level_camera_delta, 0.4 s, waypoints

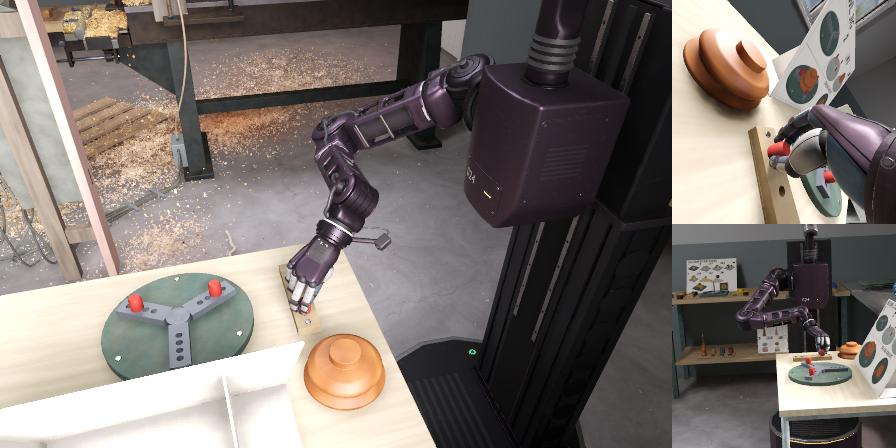R -47 629 624, -28 96 -7, -47 -20 -86, 16, tips 12 25 104, 20 53 105, 6 54 105, -8 34 52, -17 33 47. Base. Camera 1389, 1 59 81, 100 -1 0

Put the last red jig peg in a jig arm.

R487451493500499500485t502515495i499494498m500492497r500500498l500500498
